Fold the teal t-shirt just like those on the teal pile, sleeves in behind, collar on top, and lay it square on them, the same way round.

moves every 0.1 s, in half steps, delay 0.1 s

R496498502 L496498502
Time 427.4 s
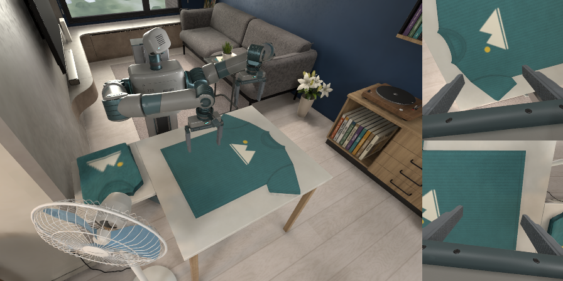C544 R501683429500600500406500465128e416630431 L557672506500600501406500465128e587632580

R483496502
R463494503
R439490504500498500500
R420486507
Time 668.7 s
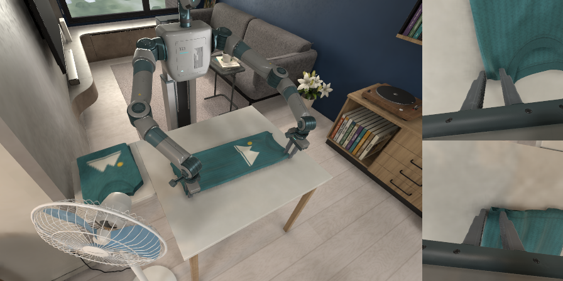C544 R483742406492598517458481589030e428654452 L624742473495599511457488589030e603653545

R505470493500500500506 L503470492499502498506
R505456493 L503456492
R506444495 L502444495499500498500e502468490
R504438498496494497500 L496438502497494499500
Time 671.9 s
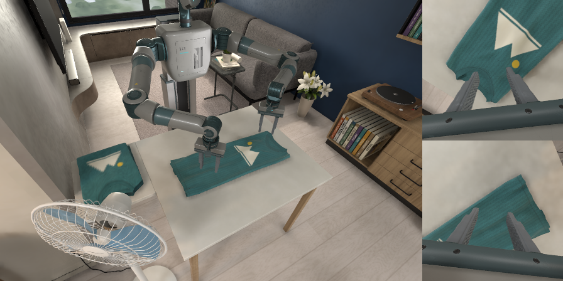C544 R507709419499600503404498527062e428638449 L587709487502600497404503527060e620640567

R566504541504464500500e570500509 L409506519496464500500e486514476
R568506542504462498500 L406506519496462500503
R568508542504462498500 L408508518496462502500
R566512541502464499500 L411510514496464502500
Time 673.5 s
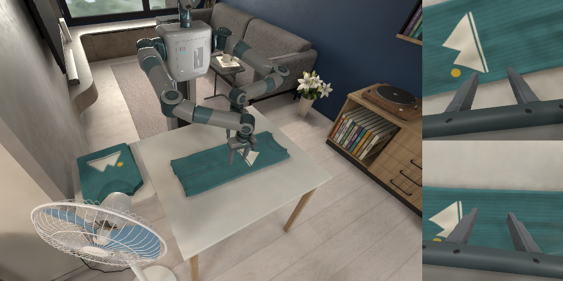C544 R544721441497600506406499465065e464643459 L542721485503600494406501465063e604652546

R536536527499486498500 L460538487498486501500
R529536521500490500500 L468538489498490501500
R520536517500492500500 L476536492498492501500
R513536512 L484536495
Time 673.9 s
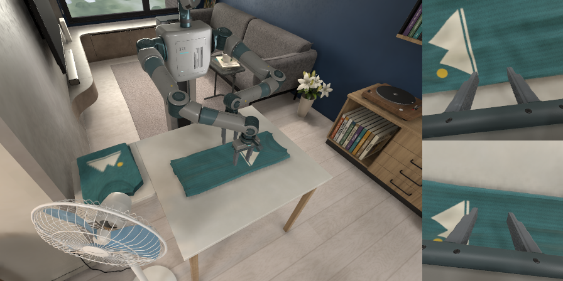C544 R550727445497600507409500459065e470647463 L536727483503600493409500459063e599657542

R505536506 L490538498
R502538504 L496538500
R498540501 L496540502
R499540503 L498540501500500500500
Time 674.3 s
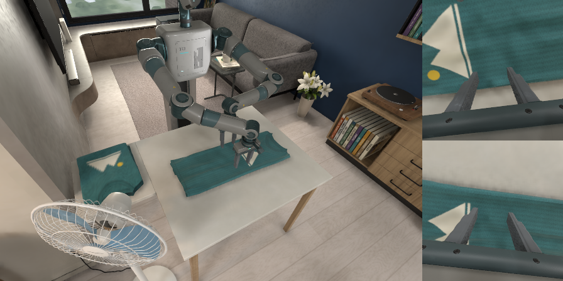C544 R552733446497600507410500457065e473650465 L535733482503600493410500457063e597661542

R498536501 L498538501
R497528504 L498528501
L499518503
L498506501
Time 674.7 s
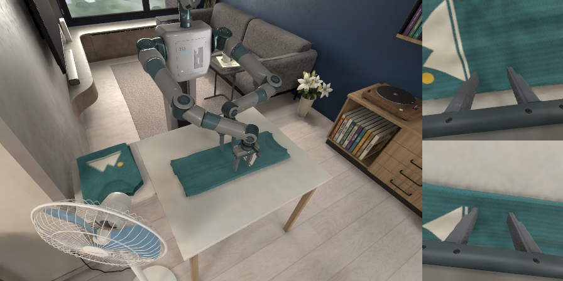C544 R552739446497600507410500457065e474653467 L535739482503600494410500457063e596664543

R498500501
hold
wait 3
R497506504 L497508504
R496516505 L497516504
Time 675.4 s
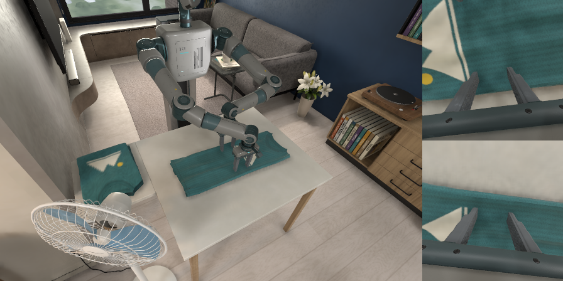C544 R552740446497600506410500457065e474654467 L535740482503600493410500457063e596665543

R496522505 L497524504
R497522504 L497524504
R497518504 L499520503
R497514504499500498497 L499516503
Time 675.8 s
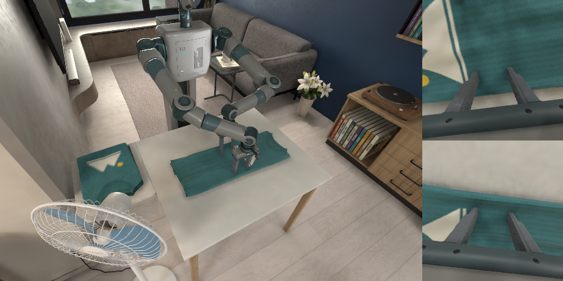C544 R551743446497600506410500457065e474656468 L534743482503600494410500457063e595667543

R496508502499500498496
R496508502500500500510
R496508502500500500503
hold
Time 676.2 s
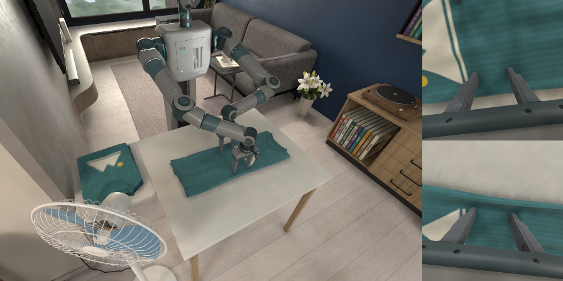C544 R551744446498600506410500457073e474656468 L534744482503600493410500457063e595667543

hold
R496506502501500502497
hold
hold
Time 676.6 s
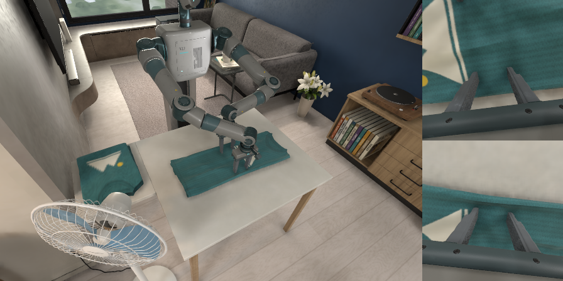C544 R552744446497600506410500457063e474656468 L534744482503600493410500457063e595667543

hold
hold
R496508502500500500495 L499506503500500500494
hold
hold
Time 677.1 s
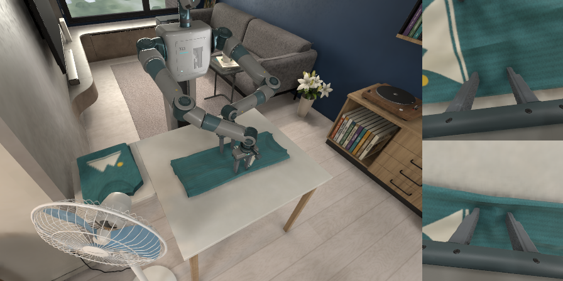C544 R552744446497600506410500457058e475656469 L534744482503600493410500457057e595667543

hold
R496506500500500500493 L499506503500500500493
hold
hold
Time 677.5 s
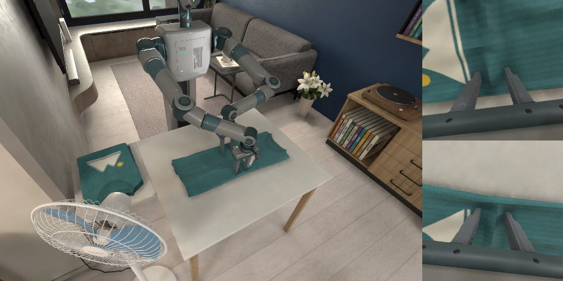C544 R552744446497600506410500457052e475656468 L534744482503600493410500457051e595667543

hold
R496508500501500502493 L499506503500500500493
hold
hold
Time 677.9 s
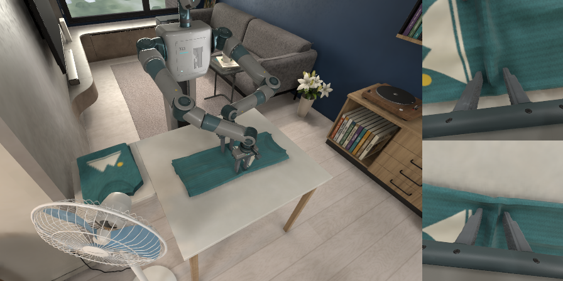C544 R552744446497600506410500457045e474656468 L534744483503600493410500457045e595667543

R496506502500500500500
R496506502500500500494 L499506503500500500494
hold
hold
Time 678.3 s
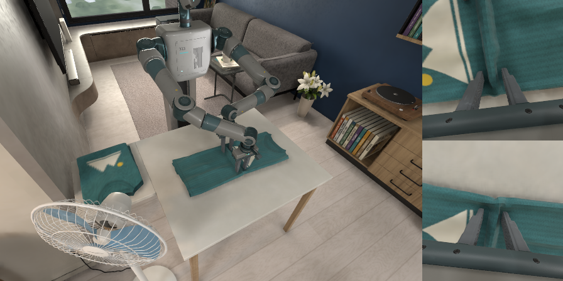C544 R552744446497600506410500457040e475656468 L534744482503600493410500457040e595667544

hold
R496508500500500500493 L499508503502500499493
hold
hold
hold
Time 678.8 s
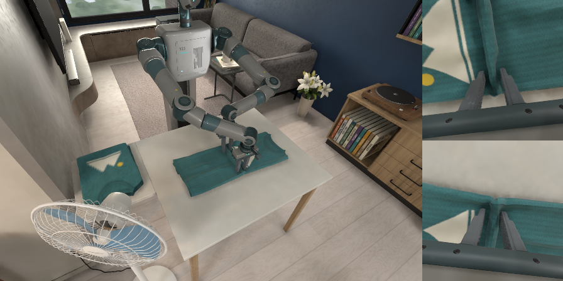C544 R552744446498600506410500457033e475656468 L534744483503600493410500457033e595667543

R496508502500500500493 L501506502500500500493
hold
hold
hold
R496508502501500502494 L501508502500500500493
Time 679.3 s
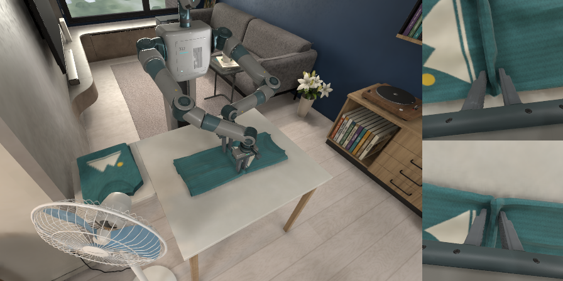C544 R552744446498600506410500457027e474656468 L534744482503600493409500457028e595667543

Le499498498
hold
hold
R496508500500500500492 L499508503500498500492
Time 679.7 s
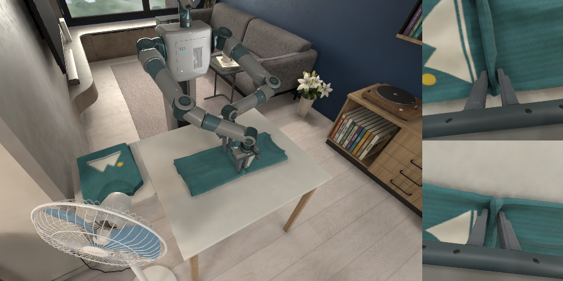C544 R552744446497600506410500457022e475656469 L534744482503600493409500458022e595667543

hold
hold
hold
R496508502500500500494 L499508503502500499493
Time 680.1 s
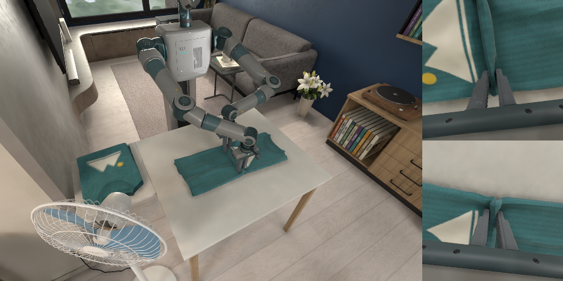C544 R552744446497600506410500457016e475656469 L534744482503600493410499457017e595667543

hold
hold
hold
R494508501501502502493 L501508502499500498494
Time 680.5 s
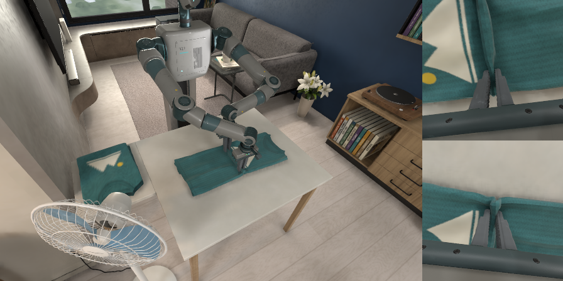C544 R552744446498600506410500457013e475656468 L534744482503600494410500457012e595667543

hold
R494508501
R496508500500500500500
R496508500500500500495 L501508502500500500495
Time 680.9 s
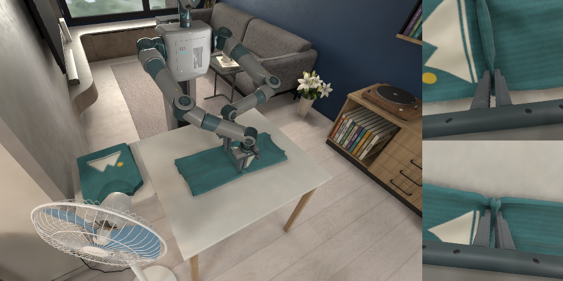C544 R552744446497600506410500457010e475656469 L534744482503600493410500457009e595667543

hold
hold
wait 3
R494500501 L499500503
R496492500 L499492503
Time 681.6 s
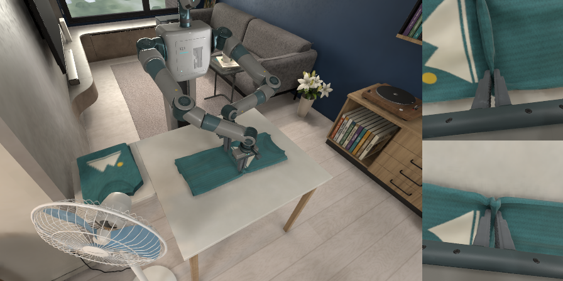C544 R552744446498600506410501457010e475656468 L534744482503600493410500457007e595667543

R496482500 L499482503
R496474500 L497472504
R496466500 L497462504
R496460502 L497458504
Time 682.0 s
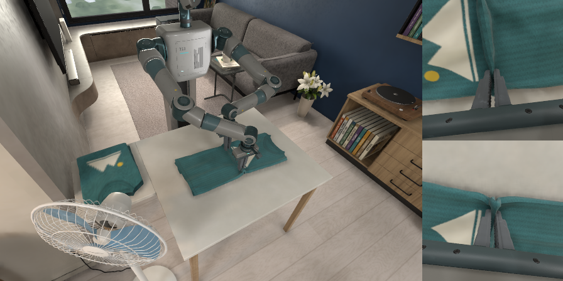C544 R552741446497600506410500457008e474655467 L534741483503600493410500457007e596666543

R498454501 L497454504
R499450503 L499452503
R498448501 L499448503
R498444501 L499444503
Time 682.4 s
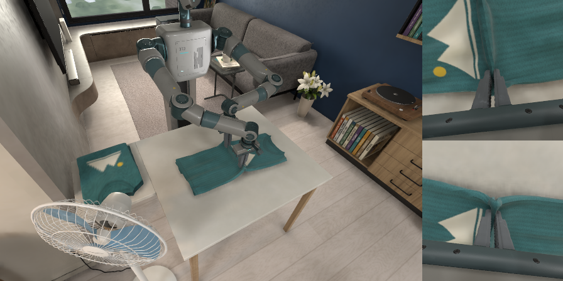C544 R551734446497600506410500457008e473652466 L534734483503600493410500457007e597662542

R498440501 L496440502
R498436501 L499438503502500499500e505462488
R496434502 L496434502
R498432501 L498434501
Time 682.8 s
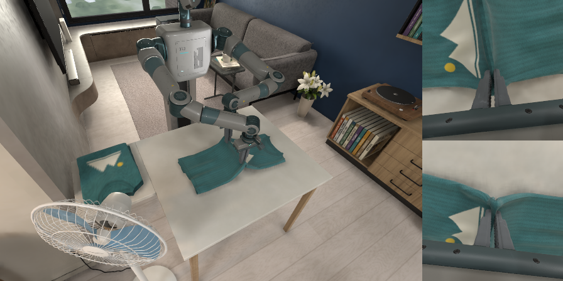C544 R552725446497600506410500457008e471647464 L534725483503600493410500457007e598658541

R497450504 L496450502
hold
R498488501
R498496501
